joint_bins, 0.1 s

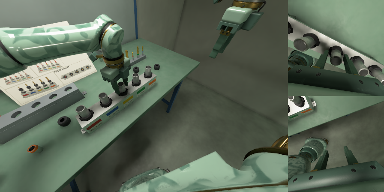R joints 158 70 -120 107 163 -134 64, 433 -388 251, 0 0 -100, 36 -93 0, 49. L joints 115 6 -96 83 -111 104 -96, 513 -26 108, 0 0 -100, 65 -76 0, 49. Torso joints 214. Base. Camera 194 -25 421, 59 -20 -78, -32 -95 0

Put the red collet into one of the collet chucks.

128 128 128 128 128 128 128 114 133 128 129 126 131 132 125 113 128 128 128 128
